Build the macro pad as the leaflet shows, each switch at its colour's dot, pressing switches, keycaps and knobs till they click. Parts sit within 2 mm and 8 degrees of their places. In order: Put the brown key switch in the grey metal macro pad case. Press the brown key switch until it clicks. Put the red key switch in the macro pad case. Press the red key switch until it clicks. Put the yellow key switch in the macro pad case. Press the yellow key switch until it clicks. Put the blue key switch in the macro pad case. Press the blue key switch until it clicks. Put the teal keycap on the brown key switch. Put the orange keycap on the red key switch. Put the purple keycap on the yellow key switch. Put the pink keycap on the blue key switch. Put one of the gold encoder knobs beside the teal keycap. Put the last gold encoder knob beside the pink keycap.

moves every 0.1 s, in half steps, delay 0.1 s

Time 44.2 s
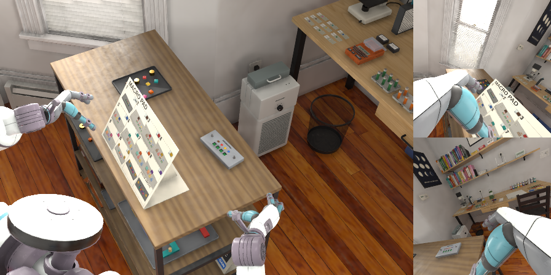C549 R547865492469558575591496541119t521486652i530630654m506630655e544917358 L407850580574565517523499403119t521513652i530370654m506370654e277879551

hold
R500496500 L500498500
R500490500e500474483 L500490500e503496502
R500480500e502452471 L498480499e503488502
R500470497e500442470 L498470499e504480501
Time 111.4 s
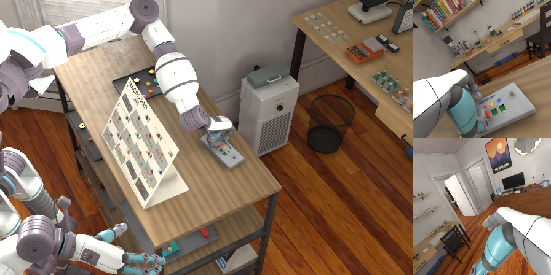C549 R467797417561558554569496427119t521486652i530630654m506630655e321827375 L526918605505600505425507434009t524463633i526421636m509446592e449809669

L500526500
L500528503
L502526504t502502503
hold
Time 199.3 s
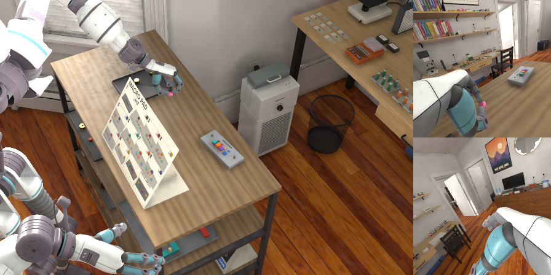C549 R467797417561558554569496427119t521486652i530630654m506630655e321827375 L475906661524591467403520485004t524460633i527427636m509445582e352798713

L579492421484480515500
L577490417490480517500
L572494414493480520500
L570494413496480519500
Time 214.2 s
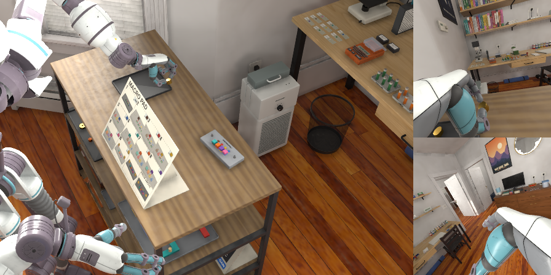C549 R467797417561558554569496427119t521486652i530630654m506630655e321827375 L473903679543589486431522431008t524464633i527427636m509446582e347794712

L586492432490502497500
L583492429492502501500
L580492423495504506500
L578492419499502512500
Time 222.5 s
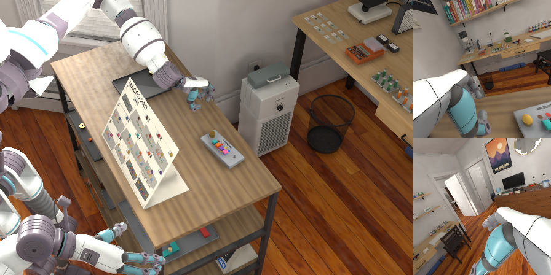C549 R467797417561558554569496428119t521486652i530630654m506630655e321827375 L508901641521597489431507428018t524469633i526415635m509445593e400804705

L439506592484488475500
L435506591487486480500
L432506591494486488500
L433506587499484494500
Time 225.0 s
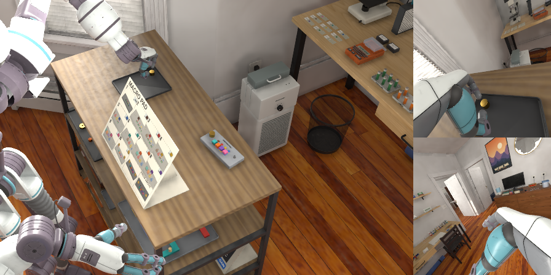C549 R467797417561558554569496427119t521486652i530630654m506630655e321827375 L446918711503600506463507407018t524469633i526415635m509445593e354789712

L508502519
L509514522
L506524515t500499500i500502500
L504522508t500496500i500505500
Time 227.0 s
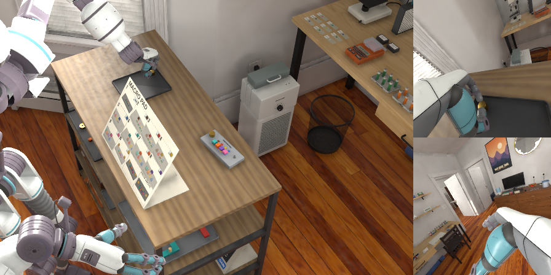C549 R467797417561558554569496427119t521486652i530630654m506630655e321827375 L448923715503600506463507407007t524463633i527425635m509446583e358790712

L506454495
L518438486
L539438467499500492500e483500500
L561450445495502484500e497514500
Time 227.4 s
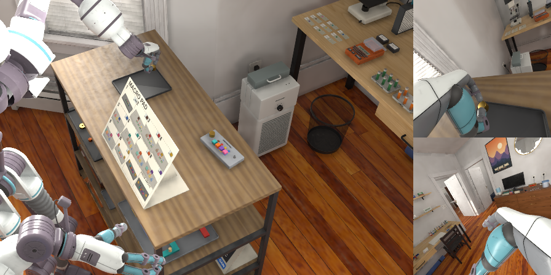C549 R467797417561558554569496427119t521486652i530630654m506630655e321827375 L450914714503600506463507407007t524463633i527426635m509445582e354788712

L571464435492504474500e506520502
L570474433488504469500e509522502
L565480433486504465500
L560488433483506465500
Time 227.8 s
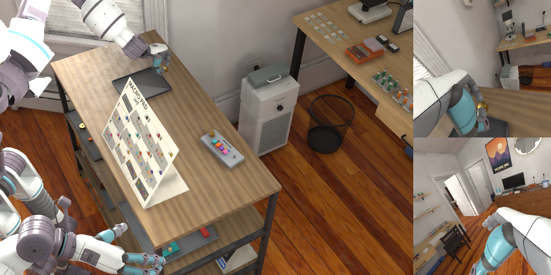C549 R467797417561558554569496427119t521486652i530630654m506630655e321827375 L467905699523597499463508408007t524463633i527426635m509445581e354791712

L563488429481506466500
L565492423480508470500
L568494419483508480500
L569494417487508490500
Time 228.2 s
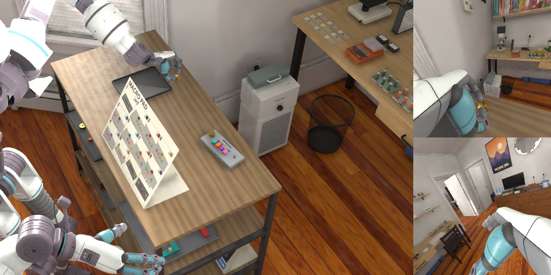C549 R467797417561558554569496427119t521486652i530630654m506630655e321827375 L481902683543589486460505409007t524463633i527425635m509445581e359796713

L571492415490508497500
L570492413492506501500
L569492411492506501500
L569494411492508504500
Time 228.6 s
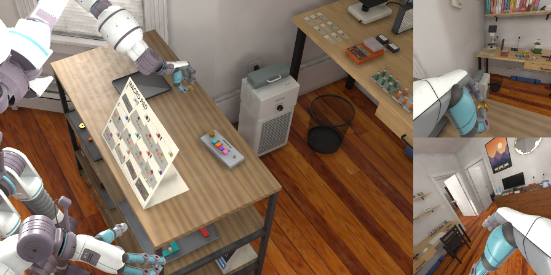C549 R467797417561558554569496427119t521486652i530630654m506630655e321827375 L494901667544587478456500410007t524463632i527425635m509445581e375800711

L566496412492508504500t501497500m500500499
L565496409493508502500
L564496408495506504500
L562496407495506504500
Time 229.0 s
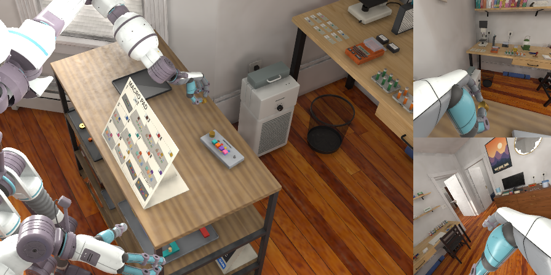C549 R467797417561558554569496427119t521486652i530630654m506630655e321827375 L509900645540587470451493413007t524463633i527425635m509445581e393803707

L560498405500506507500
L559498404505506514500e608506446
L558498401514504521500e625500429
L557498403523504522500e632498414
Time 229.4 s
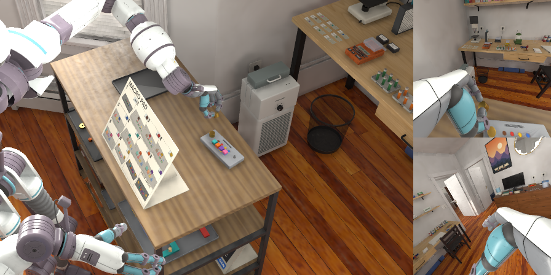C549 R467797417561558554569496427119t521486652i530630654m506630655e321827375 L522899625532590470448490415007t524463633i527425635m509445581e414806698

L550506405528504526500
L548504409529502524500
L545510406532502524500
L542520407532502521500e612506366
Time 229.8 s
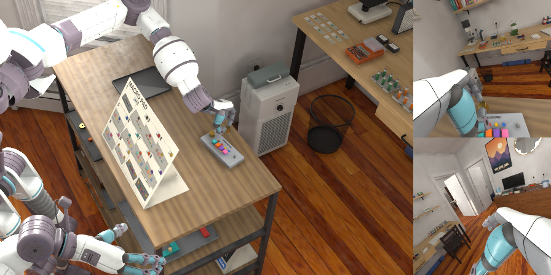C549 R467797417561558554569496427119t521486652i530630654m506630655e321827375 L532900606515598488447498415007t524463633i527426635m509445581e441805678

L537532410527502518500e593510372
L529544422519500512500e571520388
L515552449511500506500
L507544478
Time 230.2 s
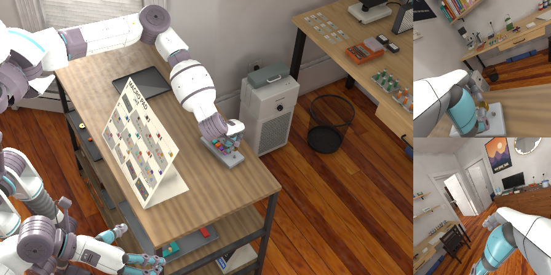C549 R467798417561558554569496427119t521486652i530630654m506630655e321827375 L538908589503600505446506416007t524463634i527426635m509445581e460808652

L502528497
L499518502
hold
hold
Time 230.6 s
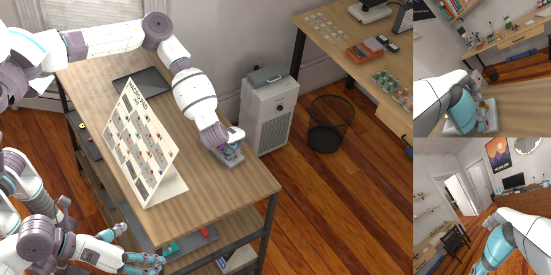C549 R467797417561558554569496427119t521486652i530630654m506630655e321827375 L539914588504600505446507416007t524463634i527426635m509445581e463812647

hold
hold
hold
hold
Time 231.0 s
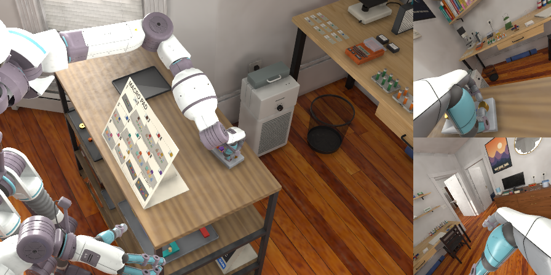C549 R467797417561558554569496427119t521486652i530630654m506630655e321827375 L539914588504600505446507416007t524463634i527426635m509445581e463812647

hold
L500500507
L499500512
L498502509
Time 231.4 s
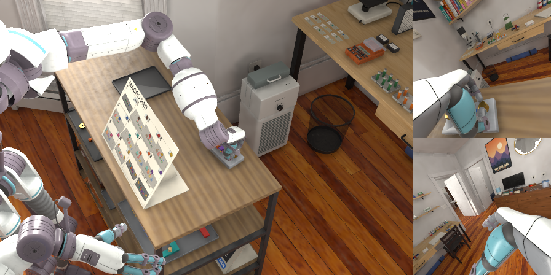C549 R467797417561558554569496427119t521486652i530630654m506630655e321827375 L539914589504600505446507416007t524463634i527426635m509445581e463812648

L499504504
hold
L500506500
L500512500
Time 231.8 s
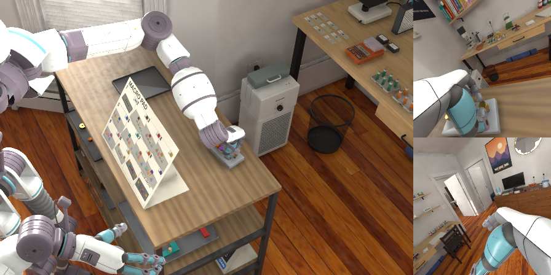C549 R467797417561558554569496427119t521486652i530630654m506630655e321827375 L539914589504600505446507416007t524463633i527426635m509445581e462812649

L500518500
L500520500
L500522500t501497500i500505498
hold
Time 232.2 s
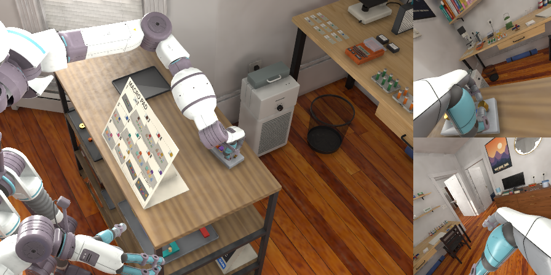C549 R467797417561558554569496427119t521486652i530630654m506630655e321827375 L539915590504600505446507416007t524462632i527424635m509445581e462813648

hold
hold
hold
hold
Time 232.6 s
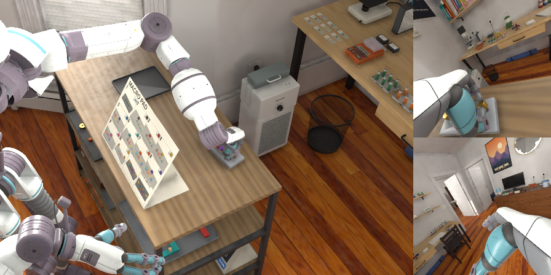C549 R467797417561558554569496427119t521486652i530630654m506630655e321827375 L539916590504600505446507416009t524463633i526423635m509445581e462814648

hold
L500504497
L500496497e504490495
L501496496
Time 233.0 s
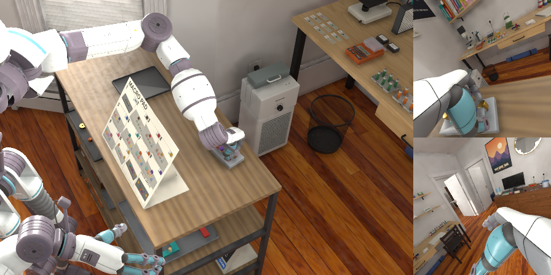C549 R467797417561558554569496427119t521486652i530630654m506630655e321827375 L539916590504600505446507416008t525463633i526425635m509445581e462814648

L499496494
L498502496t500497499i500504499m500500502
Lm500500503
L500504497m500500503
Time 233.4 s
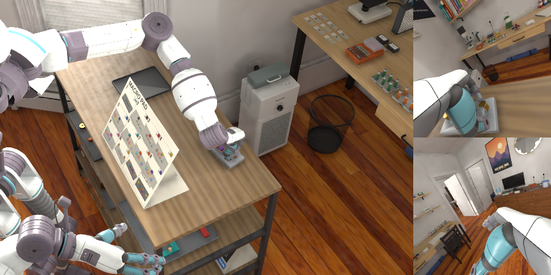C549 R467797417561558554569496427119t521486652i530630654m506630655e321827375 L539916589504600505446507416007t525462633i526425636m509445582e463812648

L498506499i501504498
L498512499i501505498
L498516499m500500499
L500520497t501497499
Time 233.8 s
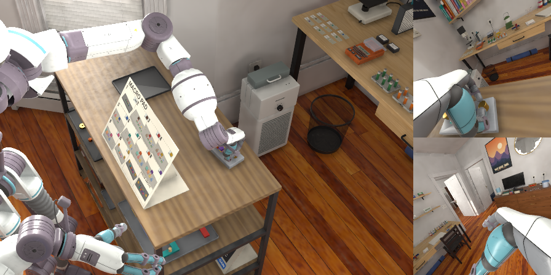C549 R467797417561558554569496427119t521486652i530630654m506630655e321827375 L539916589504600505446507416007t524463633i527425635m509445584e463813648

L498522496t501496499m500500498
Lm500500498
hold
hold
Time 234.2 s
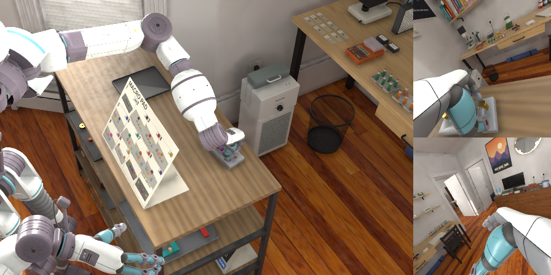C549 R466797417561558554569496427119t521486652i530630654m506630655e321827375 L539917589505600505446507416008t524463633i527425634m509445582e463813647

hold
hold
L500508497
L498500499
L497498500
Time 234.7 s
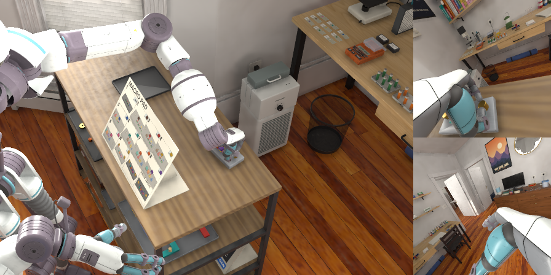C549 R467797417561558554569496427119t521486652i530630654m506630655e321827375 L539917589505600505446507416008t524463633i527425634m509445581e463813648

L496500502
hold
L499504502
hold
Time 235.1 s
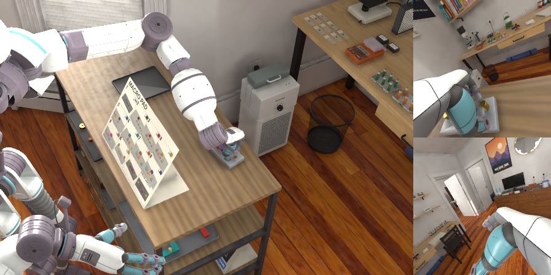C549 R467797417561558554569496427119t521486652i530630654m506630655e321827375 L538916590504600505446507416007t525463633i527425636m509445581e462813648

L500506500t500496498
L500512500
L500518500
L499522502t500496499
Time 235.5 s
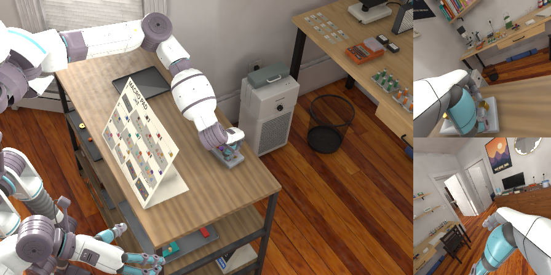C549 R467797417561558554569496427119t521486652i530630654m506630655e321827375 L539916590504600505446507416008t524463633i527426635m509445581e462813648

L497524500
hold
hold
L500522500
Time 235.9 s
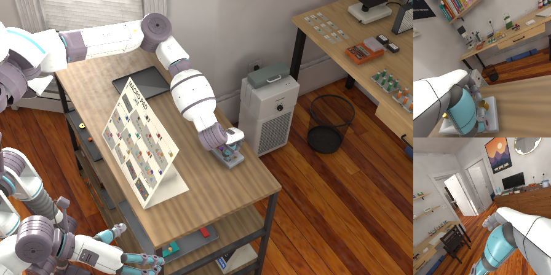C549 R466797417561558554569496427119t521486652i530630654m506630655e321827375 L539917590505600505446507416008t524463633i527425634m509445581e462814648

hold
hold
L500516500
L500510500t500497499i500504500
L500506500t500499500i500501500
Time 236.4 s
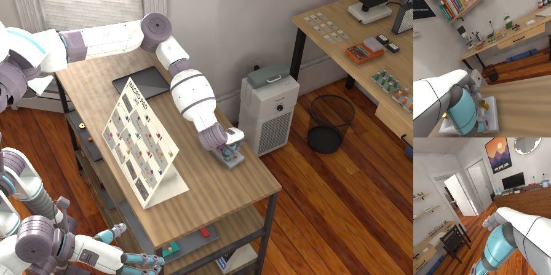C549 R466797417561558554569496427119t521486652i530630654m506630655e321827375 L539917590505600505446507416008t524463633i527425634m509445581e462814648

L500502500t500501500i500499500
hold
L501502498t500501500i500499500
Lt500502500i500499500
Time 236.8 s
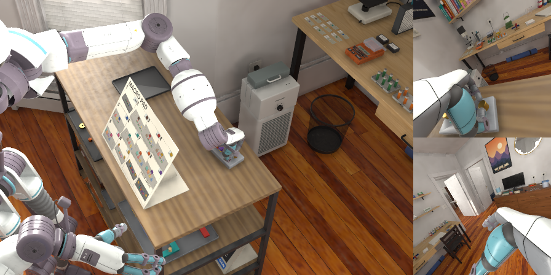C549 R467797417561558554569496427119t521486652i530630654m506630655e321827375 L539917589504600505446507416009t524464633i527424634m509445581e462814648

L504500498t500504500i500497500e503492492
Lt500505500i499494500m500501503
L501500498t500502500i499494501m500500507
Lm500500508
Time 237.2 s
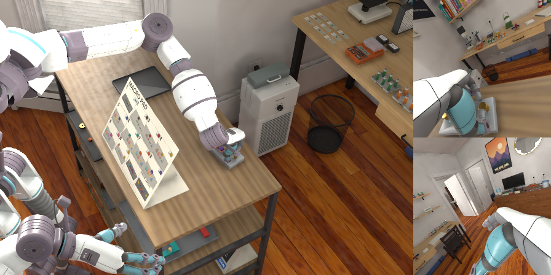C549 R467797417561558554569496427119t521486652i530630654m506630655e321827375 L539916589504600505446507416015t524468633i527421634m509445582e463813647

Li499498501m500500507
hold
Lm500500503
Li500499500
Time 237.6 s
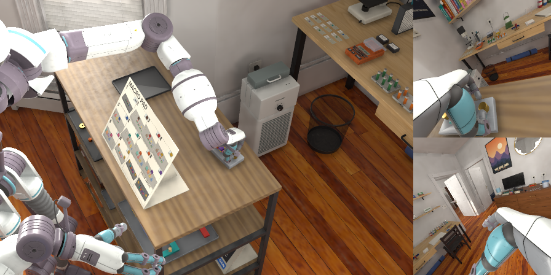C549 R467797417561558554569496427119t521486652i530630654m506630655e321827375 L539917589504600505446507416017t524468633i526417635m509446592e463813647

hold
hold
hold
L499504502
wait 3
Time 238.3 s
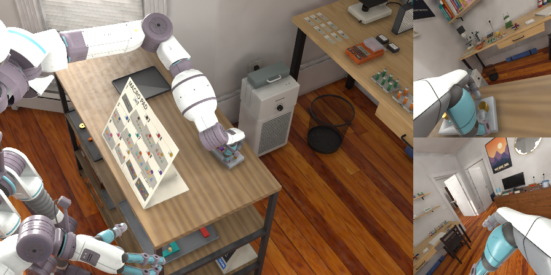C549 R467797417561558554569496427119t521486652i530630654m506630655e321827375 L539917589504600505446507416017t524468633i526416635m509446593e462813647

L500504500t500499500i500501500
L500506500t500496500i500505500
hold
Lt500496500i500505500
Lt500502500i500505500
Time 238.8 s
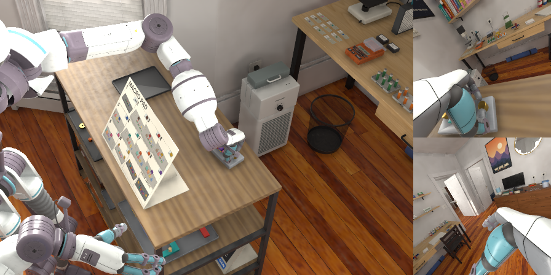C549 R467797417561558554569496427119t521486652i530630654m506630655e321827375 L539918589504600505446507416012t524466633i526420635m509446593e463813647

Li501505500
Li501505500
L500502500i501505500
Li500502500
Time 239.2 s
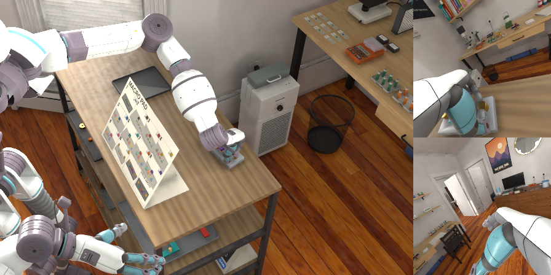C549 R467797417561558554569496427119t521486652i530630654m506630655e321827375 L539918589504600505446507416012t524467633i527426635m509446593e462813647

Lt501498500m500500499
Lt501496499i500501498m500500496
hold
Li501504499m500500496
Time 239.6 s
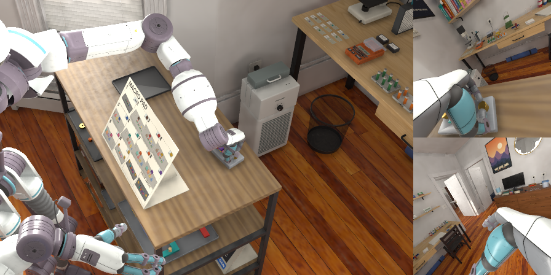C549 R467797417561558554569496427119t521486652i530630654m506630655e321827375 L539918589504600505446507416009t524466633i527427635m509446590e462813647

Lt500498500m500500496
Lm500500496
Lm500500496
L500506500t500496498i501506497m500500496
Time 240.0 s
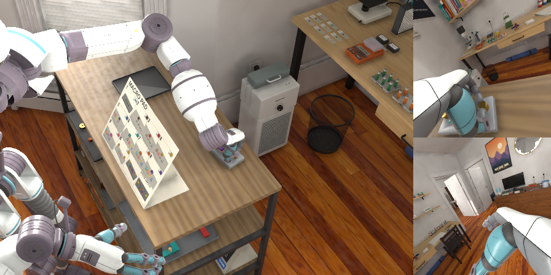C549 R467797417561558554569496427119t521486652i530630654m506630655e321827375 L539917589504600505446507416008t524465633i527427636m509446585e462813647

L500510500t500492497i501510495
L500516500t500492497m500499497
L502520501
L502524501502500501500i502510495m500499498
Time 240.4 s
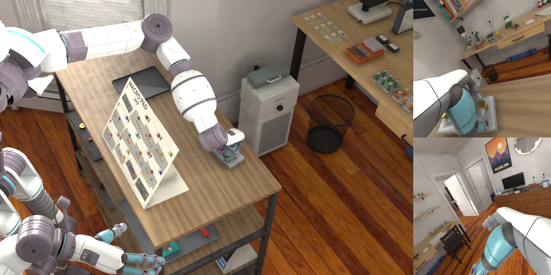C549 R467797417561558554569496427119t521486652i530630654m506630655e321827375 L539918589505600505446507416008t524464633i527427635m509445581e462814647

L500524503
L502524501
hold
hold
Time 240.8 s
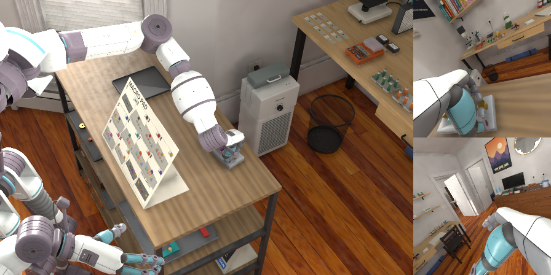C549 R466797417561558554569496427119t521486652i530630654m506630655e321827375 L539919589505600505446507416008t524463632i527426634m509444579e463814647

hold
L502514504
L502510504
L503504502
L502500501
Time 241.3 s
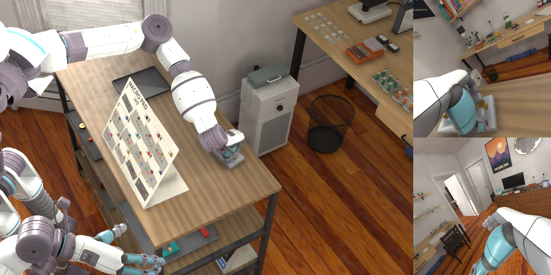C549 R467797417561558554569496427119t521486652i530630654m506630655e321827375 L539918589504600505446507416008t524463632i527426634m509444579e463814647

L502500501
L502500501
hold
Lt502492496m500500499
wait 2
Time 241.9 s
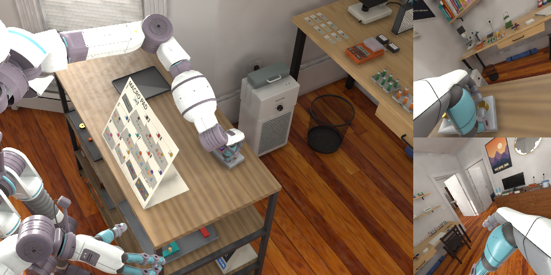C549 R467797417561558554569496427119t521486652i530630654m506630655e321827375 L539918589504600506446507416008t524464633i527427635m509444579e462814647

hold
L502500501
L502498501
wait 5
Lt500496498i501505498
Lt500501500i500501500
Li500499500
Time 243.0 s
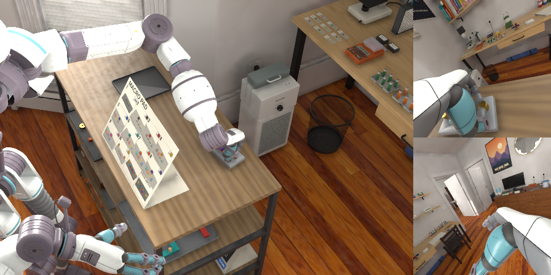C549 R467797417561558554569496427119t521486652i530630654m506630655e321827375 L539918589504600506446507416008t524464633i527427635m509444579e462814647

Lt500501500
Lt500501500i500498500
Lt500502500
Lt500506501i499494500m500500501
Lt500508500i498489500m500501506
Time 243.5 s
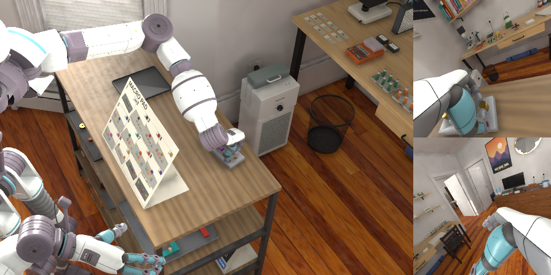C549 R467797417561558554569496427119t521486652i530630654m506630655e321827375 L539917589504600506446507416012t524466633i527424636m509444579e462814647

L500500500t500504500m500502509
Lt500500499m500502509
Lt500497500m500500507
L500500500m500499505
